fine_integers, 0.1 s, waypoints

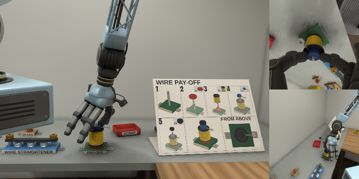R 494 166 87, -4 24 -97, -98 -20 -1, 27, tips 0 -27 157, 30 109 168, 0 23 160, -30 110 168. Base. Camera -61 -549 389, 72 67 -17, 69 -73 3
49434,16642,8748,-22957,18749,2741,2705,0,-2748,15739,3034,10922,16819,0,2288,15957,-3034,11024,16777,0,0,0

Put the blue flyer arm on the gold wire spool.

49421,16635,8662,-22958,18743,2736,3333,0,-3167,15738,3034,10889,16903,0,2712,15921,-3034,10969,16786,-1,0,8
